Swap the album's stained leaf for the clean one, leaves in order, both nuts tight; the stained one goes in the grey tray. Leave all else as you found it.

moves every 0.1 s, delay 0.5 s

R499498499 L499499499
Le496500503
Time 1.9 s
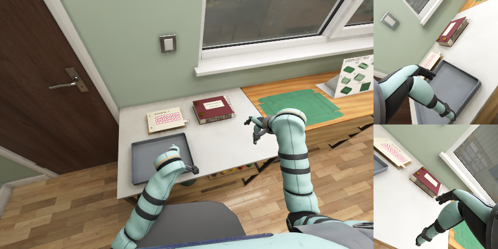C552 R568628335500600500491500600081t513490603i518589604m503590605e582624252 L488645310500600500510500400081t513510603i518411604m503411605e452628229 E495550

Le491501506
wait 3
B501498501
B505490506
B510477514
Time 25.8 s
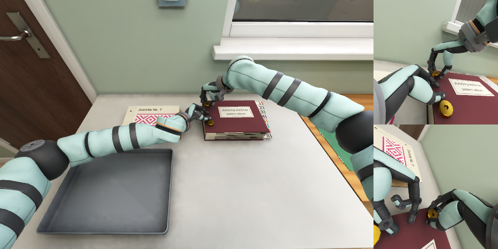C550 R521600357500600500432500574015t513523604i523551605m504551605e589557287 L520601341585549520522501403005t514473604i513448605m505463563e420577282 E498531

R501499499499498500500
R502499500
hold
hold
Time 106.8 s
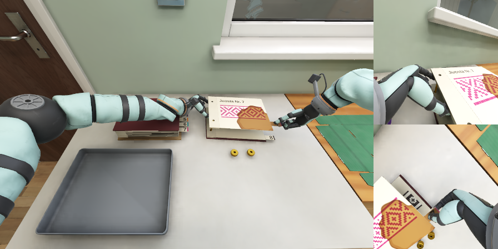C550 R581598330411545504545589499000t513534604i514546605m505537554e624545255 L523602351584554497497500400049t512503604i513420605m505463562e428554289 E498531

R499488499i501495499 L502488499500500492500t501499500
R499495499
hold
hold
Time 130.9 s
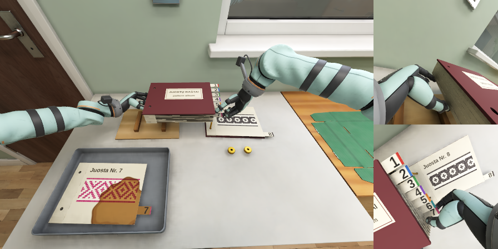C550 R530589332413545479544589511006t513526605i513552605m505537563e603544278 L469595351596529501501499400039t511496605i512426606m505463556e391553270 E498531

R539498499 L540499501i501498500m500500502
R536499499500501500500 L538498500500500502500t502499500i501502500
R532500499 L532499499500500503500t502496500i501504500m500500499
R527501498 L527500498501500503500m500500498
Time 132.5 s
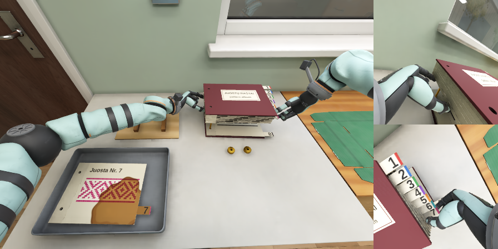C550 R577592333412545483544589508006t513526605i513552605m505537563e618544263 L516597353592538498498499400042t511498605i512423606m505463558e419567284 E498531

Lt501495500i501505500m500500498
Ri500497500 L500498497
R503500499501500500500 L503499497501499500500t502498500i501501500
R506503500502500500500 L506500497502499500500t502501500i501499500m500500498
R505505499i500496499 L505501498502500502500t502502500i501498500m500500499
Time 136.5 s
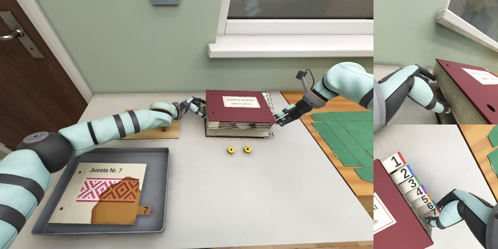C550 R579601333414548483546588511006t513526605i513552605m505537563e618548263 L519605353590544500500501400045t511500605i512421605m505463560e423573284 E498531

hold
Lt503502499
R499496498i500496499 L499497498t503502499
R499495498 L499495497
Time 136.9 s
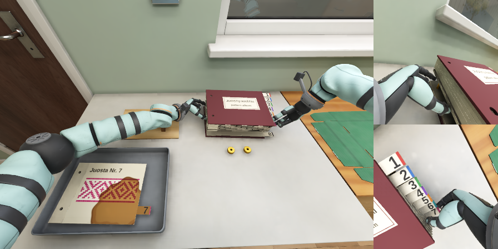C550 R579603333414548483547588510007t513526605i513553605m505537563e618548264 L519607353589545500499501400046t511500605i513420606m505463562e423574283 E498531

R499494498 L500494497t503502499
R499493498 L500493498
R499492498 L499492498
R499492498 L499493498t503501500
L499495498
L499496498t503500501
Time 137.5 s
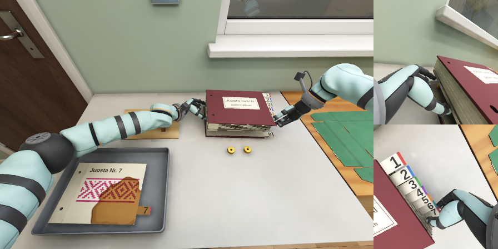C550 R579602333414548483547588510006t513526605i513553605m505537563e618548264 L519606352589545500499501400048t512502604i513419605m505463562e423574283 E498531

hold
Li502499500
R499497499 Lt501500500
R499497499500500501500 L500497499
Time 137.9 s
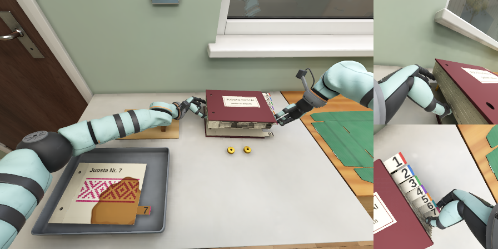C550 R579600333414548483547588510006t513526605i513553605m505537563e618547263 L519604352589545500500501400048t513503604i512420605m505463562e423572284 E498531

L500497499500500498500
R499498499 L500498499t501500500
R499499499 L499499498
L499499498t501499500i502500500
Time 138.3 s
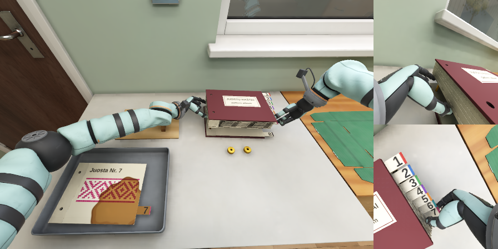C550 R579600333414548483547588510006t513526605i513553605m505537563e618547263 L519604352589545500499501400049t514503604i512420605m505463562e422572284 E498531

R499499498 L500500498501500501500
R499500498 L500500498
R499500499 L500500498
R499499499 L500500498
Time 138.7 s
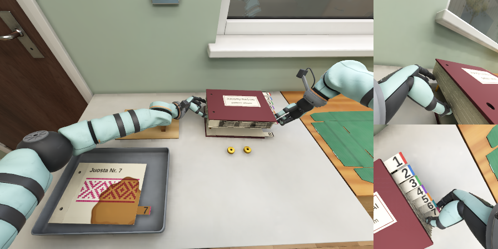C550 R579600333414547482546588510006t513526605i513553605m505537563e618547263 L519604353590543500499500400049t513503604i512419605m505463562e423572284 E498531

hold
hold
hold
L499497497i500500499
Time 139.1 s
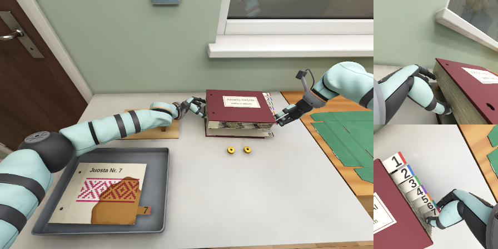C550 R579601333414547482546588510006t513526605i513553605m505537563e618547264 L519605353590544500499501400048t513502604i514419605m505463562e423573284 E498531

R499496498 L500496497
R499494498 L500495497t501500500i499500500
R499493498 L500494498t501500500
L499495498t501500500i500501501
Lt501500500
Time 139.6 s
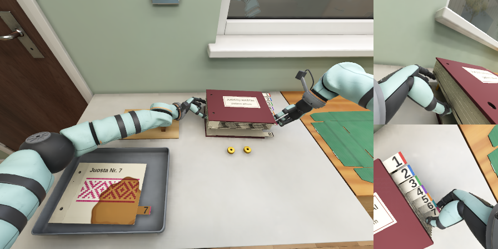C550 R579601333414547483546588510006t513526605i513553605m505537563e618548264 L519605353590544500499501400048t513502604i514419605m505463562e423573284 E498531

hold
hold
hold
hold
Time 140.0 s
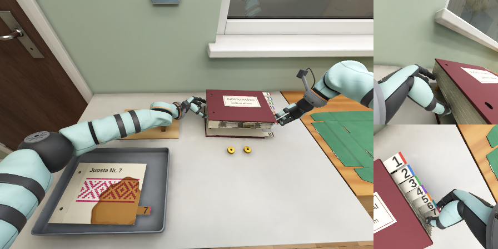C550 R579600333414547483546588510006t513526605i513553605m505537563e618547263 L519604353590544500499501400048t513501604i512419605m505463562e423573283 E498531

Lt502499500i502501500
Lt503499500
hold
R498497499 L499497498t504499501
R497496499 L499496498i502500501
R497495499501500499500 L499495498
hold
Lt502499500
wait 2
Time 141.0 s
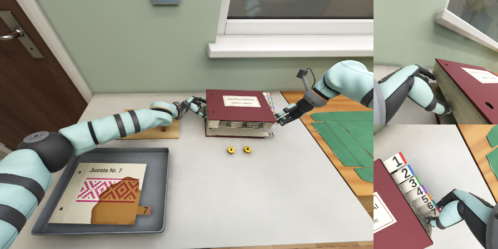C550 R579600333414547483546588510006t513526605i513553605m505537563e618547263 L519604353590544500499501400047t513501604i512420605m505463562e423573284 E498531

R498498499500500500500 L500497499500500499500t502500500i501502500
R499498499 L500497500
R499498499500501500500 L500498500500501499500
L500499499t502500500
R499499498500500500500 L500499498501500500500
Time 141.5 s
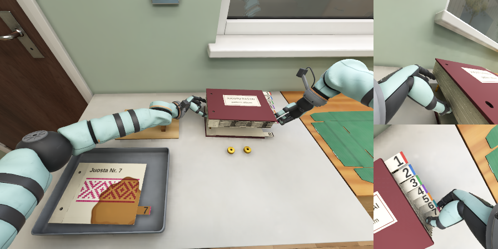C550 R579599333414548483547588511006t513526605i513553605m505537563e618547263 L519604353590544500499501400047t514501605i513419606m505463562e423572284 E498531

R498500498i501497500 L500500497
R498500499 L500500498
R499500499 L500499498500500501500
hold
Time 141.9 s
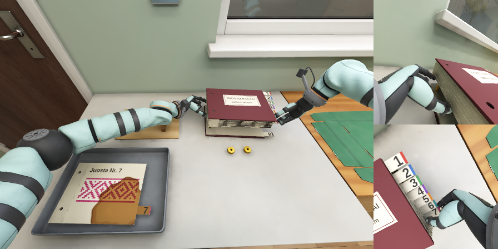C550 R579599333414548483547588510006t513526605i513553605m505537563e618547263 L519604353590543499498501400047t514502605i513420605m505463562e423571284 E498531

Ri500496499
L500498498
hold
hold
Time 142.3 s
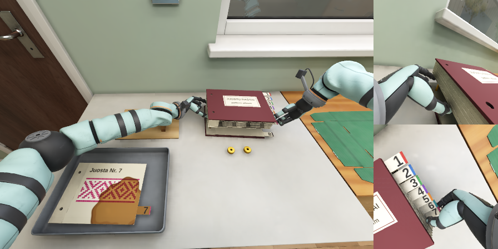C550 R579600333414548483547588510006t513526605i513553606m505537563e618547264 L520605353590543499499501400048t514502604i513420605m505463562e424572284 E498531

R498495498i500497499 L500495497t503499499
R498493498 L500493497
L499494497t503499500i501500500
R498496497 L499496496t504498500
Lt502498500
R499498498 Lt502498500
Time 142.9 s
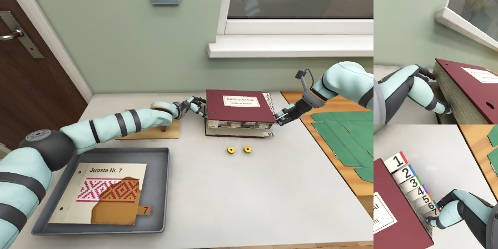C550 R579600333414548483547588510006t513526605i513552606m505537563e618547264 L520605353590544499499501400048t514502604i513420605m505463562e424572284 E498531

Lt503499501
Ri500498500 Lt502499501
R499497498501500499500
R499498498502500499500 L500498497502500499500t502500500i501502501
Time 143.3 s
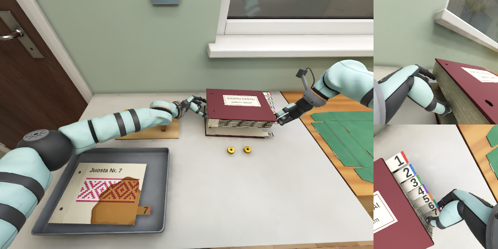C550 R579599333414548483547588510006t513526605i513552605m505537563e618547263 L519604353590544499499501400046t515500604i513419605m505463562e423572284 E498531

R499499498504500500500i500497499 L500499497504500498500
L500499497503499499500
hold
hold
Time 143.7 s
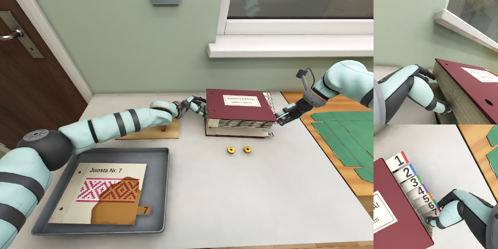C550 R579599333414548483547588510006t513526605i513553606m505537563e618547263 L519604353590544499499501400046t515500604i513419605m505463562e423572284 E498531

Lt502500500
hold
R498498498500499500500 L500498498
R498499498 L500500497
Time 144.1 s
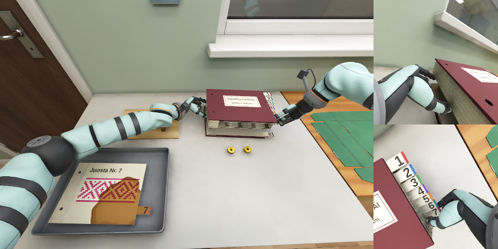C550 R579600333414548485547587513006t513526605i513552605m505537563e619547262 L520605353590543501499504400046t515500604i513419606m505463562e423576283 E498531

R499502499i500498499 L500502497501500501500
R499503499501500499500 L501503497
R498503499 L501504498500500501500i501501500
R499502499500500499500t500499500 L500503498i500500499
R499500499500500499500t500499500i500498500 L499501498i499499499
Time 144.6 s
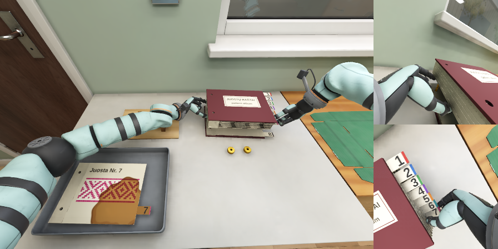C550 R579600333414548484546588513006t513526605i513552605m505537563e619547262 L520605353590543501499505400047t515501604i513419606m505463562e423576282 E498531

hold
hold
R499497498
Lt501501500
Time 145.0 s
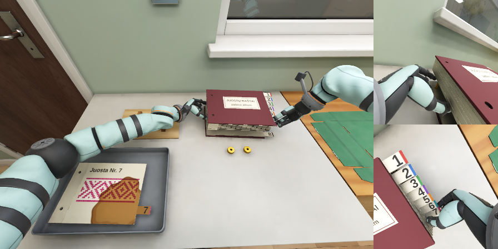C550 R579602333414549484547587514005t513527604i513552605m505537563e619548262 L520607353590544501499505400046t515500604i514421606m505463562e424577282 E498531

L499497498i501499501
R499498498 L499498499
R499499498 L499499499500500501500
R499501498500500499500 L499501498i502499500
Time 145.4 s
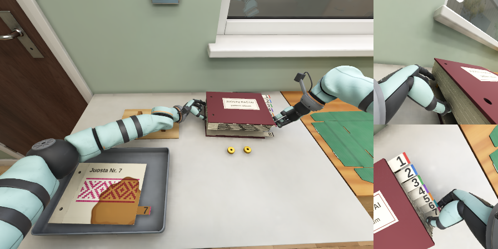C550 R579603333414549484548587514006t513526604i513553605m505537563e619548262 L520608352590544501499505400046t515500604i512420605m505463562e424578282 E498531

R499503499 L499503498501500501500
R499504499501500499500 L500504498501500501500
R499503499 L500503498500500501500t498500501
R499500498500500499500 L500500498t499501501
R499498498 Lt499501500
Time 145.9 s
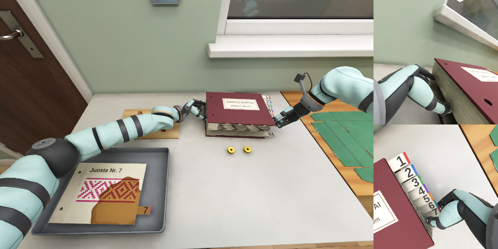C550 R579603333414549484548587514006t512526604i513553605m505537563e619548262 L520608353589545501499505400047t515501604i512419606m505463562e424577282 E498531

Ri500497499 Lt499500500
L499498498i502500499
hold
R498499499499502497500 L498498498
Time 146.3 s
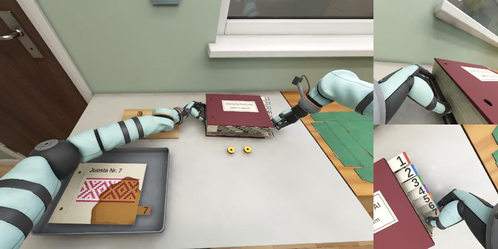C550 R579606333415550485549586514006t512526604i513553605m505537563e619549262 L520611353589546502499505400048t514502605i512419606m505463562e425578282 E498531

R498500499497504495500 L497497498t499500499i502500500
R498500499498503495500i500498500 L496498498i501500500
R498500499500501496500 L495498498t499501499
R498501498500501497500 L495498498
R498501498500500498500 L495499498i501500501
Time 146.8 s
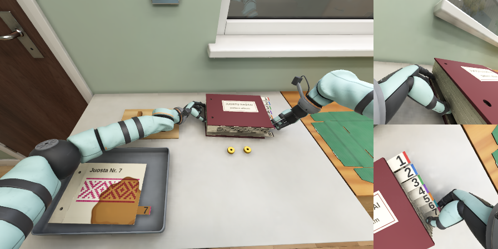C550 R579606333415551484549586514006t512526604i513552605m505537563e619549263 L520611353589546501499505400048t513502605i513419605m505463562e425578282 E498531

R499503499501500497500t501500500 L495501498
R500506499501500495500 L495502499
R501504498501500494500t501501500 L492500499
R505501498501500493500t501502500i501495499 L489498499t495501500
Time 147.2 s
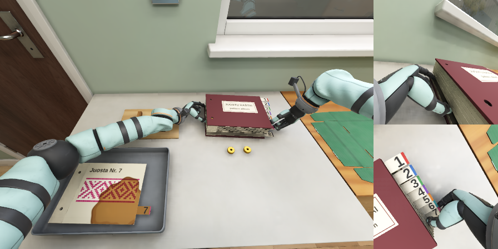C550 R578607333418556486555583510006t512526604i513553605m505537563e618549264 L519611353589546501499505400047t514501604i513420605m505463562e424578282 E498531

R513498498501500492500 L492497498t496501500i499500500
R519496498502500491500t500502500 Lt499500501
R514496498i500499500
R505498498500500498500i499502500 L500498499t501499500
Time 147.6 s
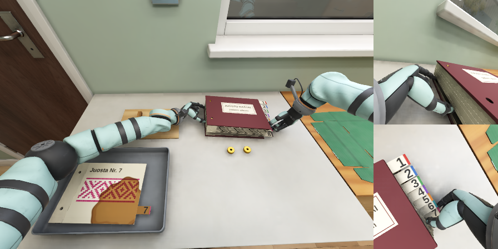C550 R578610333420559487558581510008t512524605i513554606m505537563e617549264 L517612353589546502499505400048t517502604i513420606m505463562e423579282 E498531

Lt501499500
Ri500503500
L499498498
R499497499
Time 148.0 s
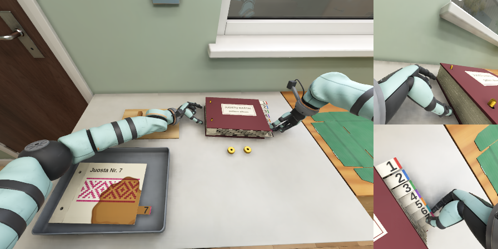C550 R584611333428568488567573511005t513526605i513550605m505537563e619548263 L514612353589546502499505400049t511503604i513419606m505463562e421578281 E498531

R501490498502499498500 L499494498t501496500i500504500
R506475495505496496500 L499485499t501490500i500510500
R507466494510492492500 L500478498t500489500i499511500
R500468494517488486500 L499476497t500489500i500510500
